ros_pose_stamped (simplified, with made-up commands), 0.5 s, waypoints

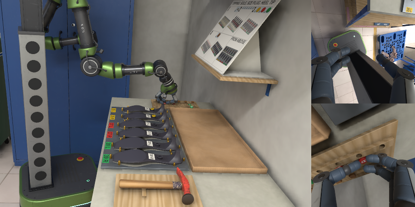R 543 -314 815, 9 40 -91, -81 56 17, 7, tips 0 -13 129, 12 14 131, -12 7 130. L 197 26 932, -3 -42 -91, -43 -81 39, 58, tips 0 39 146, 12 -37 147, -12 -37 147. Base. Camera -158 -1576 1321, 43 84 -33, 90 -42 9
right_pose: {position: {x: 0.5431, y: -0.3135, z: 0.8154}, orientation: {x: -0.439, y: 0.873, z: 0.163, w: 0.134}}
right_gripper: {position: 0.0065}
right_thumb: {thumb_x: 0.0000, thumb_y: -0.0131, thumb_z: 0.1290}
right_index: {index_x: 0.0115, index_y: 0.0139, index_z: 0.1312}
right_middle: {middle_x: -0.0115, middle_y: 0.0071, middle_z: 0.1297}
left_pose: {position: {x: 0.1971, y: 0.0264, z: 0.9321}, orientation: {x: 0.952, y: -0.217, z: 0.034, w: 0.214}}
left_gripper: {position: 0.0584}
left_thumb: {thumb_x: 0.0000, thumb_y: 0.0386, thumb_z: 0.1458}
left_index: {index_x: 0.0115, index_y: -0.0370, index_z: 0.1469}
left_middle: {middle_x: -0.0115, middle_y: -0.0370, middle_z: 0.1466}
base: {forward: 0.0000, left: 0.0000, turn_left: 0.000}

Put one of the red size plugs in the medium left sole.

right_pose: {position: {x: 0.5151, y: -0.3555, z: 0.8656}, orientation: {x: -0.375, y: 0.904, z: 0.151, w: 0.140}}
right_gripper: {position: 0.0033}
right_thumb: {thumb_x: 0.0000, thumb_y: -0.0116, thumb_z: 0.1285}
right_index: {index_x: 0.0115, index_y: 0.0099, index_z: 0.1293}
right_middle: {middle_x: -0.0115, middle_y: 0.0079, middle_z: 0.1296}
left_pose: {position: {x: 0.1970, y: 0.0263, z: 0.9321}, orientation: {x: 0.952, y: -0.217, z: 0.034, w: 0.215}}
left_gripper: {position: 0.0583}
left_thumb: {thumb_x: 0.0000, thumb_y: 0.0385, thumb_z: 0.1458}
left_index: {index_x: 0.0115, index_y: -0.0375, index_z: 0.1469}
left_middle: {middle_x: -0.0115, middle_y: -0.0365, middle_z: 0.1465}
base: {forward: 0.0001, left: 0.0001, turn_left: 0.000}
